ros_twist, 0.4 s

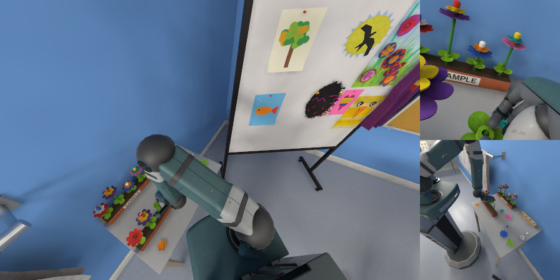R 352 336 124, -11 35 -93, 94 33 1, 6, tips 18 31 107, 18 61 108, 6 44 67. Base. Camera 15 148 962, 64 -21 -74, -32 -95 0

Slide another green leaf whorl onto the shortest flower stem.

twist: {linear: {x: 0.000, y: -0.001, z: -0.050}, angular: {x: -0.01, y: 0.00, z: -0.01}}
gripper: {position: 0.003}
thumb: {thumb_x: 0.000, thumb_y: 0.000, thumb_z: 0.000}
index: {index_x: 0.000, index_y: 0.000, index_z: 0.000}
middle: {middle_x: 0.000, middle_y: 0.000, middle_z: 0.000}
cmd_vel: {linear: {x: 0.000, y: 0.000}, angular: {z: 0.000}}
